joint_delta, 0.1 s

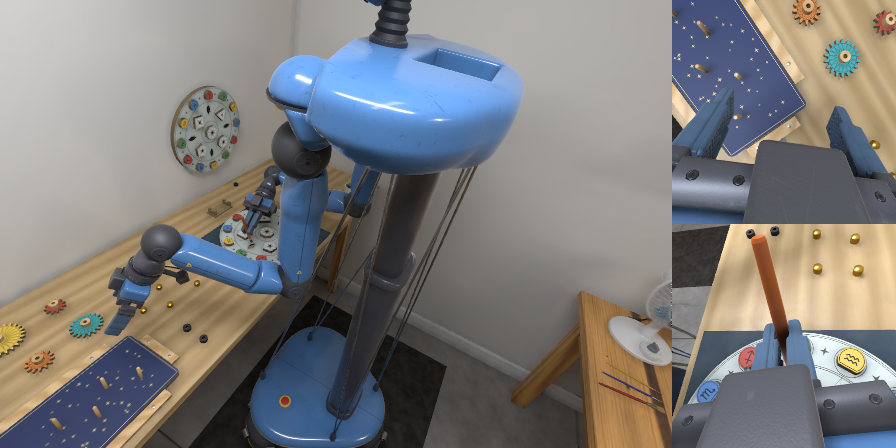R joints -10 -5 104 59 -94 -82, 370 26 117, -14 84 -53, 99 16 0, 11. L joints 44 -7 133 -1 -94 1, 356 487 187, 36 38 -85, 72 -70 0, 94. Torso joints 774. Base. Camera -219 734 880, 29 -74 -61, -87 -46 15

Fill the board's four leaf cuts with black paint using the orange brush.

R501499500501503495490 B500500500
